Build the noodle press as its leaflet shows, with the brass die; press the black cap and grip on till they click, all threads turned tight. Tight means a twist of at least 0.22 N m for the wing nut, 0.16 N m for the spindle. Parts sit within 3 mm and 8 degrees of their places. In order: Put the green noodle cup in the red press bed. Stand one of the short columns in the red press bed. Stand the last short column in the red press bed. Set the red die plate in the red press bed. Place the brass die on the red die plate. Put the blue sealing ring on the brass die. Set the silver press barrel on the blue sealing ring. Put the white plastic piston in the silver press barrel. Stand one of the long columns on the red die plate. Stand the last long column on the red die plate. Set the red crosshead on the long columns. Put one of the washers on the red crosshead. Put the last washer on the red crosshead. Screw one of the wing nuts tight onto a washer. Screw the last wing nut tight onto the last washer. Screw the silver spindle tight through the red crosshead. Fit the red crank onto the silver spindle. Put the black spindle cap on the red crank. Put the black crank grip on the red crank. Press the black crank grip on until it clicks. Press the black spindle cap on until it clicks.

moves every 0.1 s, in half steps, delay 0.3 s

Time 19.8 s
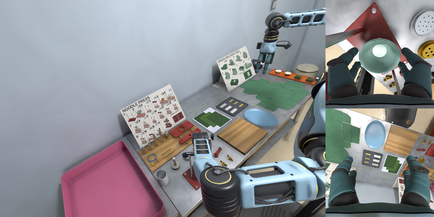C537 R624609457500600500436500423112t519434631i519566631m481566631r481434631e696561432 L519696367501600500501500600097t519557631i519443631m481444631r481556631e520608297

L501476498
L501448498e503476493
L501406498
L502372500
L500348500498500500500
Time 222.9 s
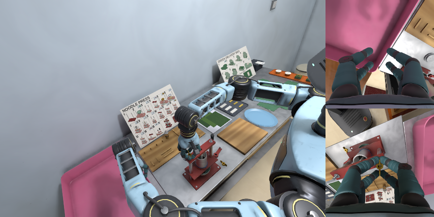C537 R505651357498600499404498473000t519493630i519506631m481506630r481493630e569602402 L444667342500600500549500587028t518522631i519478631m481477631r481523631e486600278

R504504498500586500500
R502504499500620500500
R502504499500634500500
R502504499500640500500
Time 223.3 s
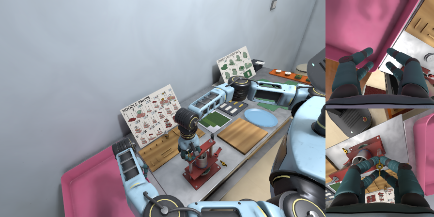C537 R505653357498600499401498485000t519493630i519506631m481507631r481493630e569603402 L444667342500600500549500587028t518522631i519478631m481477631r481523631e486600278

R502504499500640500500
R502504499500640500500
R502504499500640500500
R502504499500640500500
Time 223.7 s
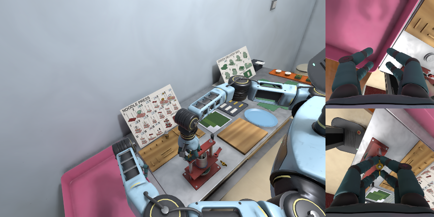C537 R505653357498600501417498556000t519493630i519506631m481506630r481493630e568602400 L445666342500600500549500587028t518522631i519478631m481477631r481523631e486600278

R500504500500640500500
R500504500500640500500
R500504500500640500500
R500504500500640500500
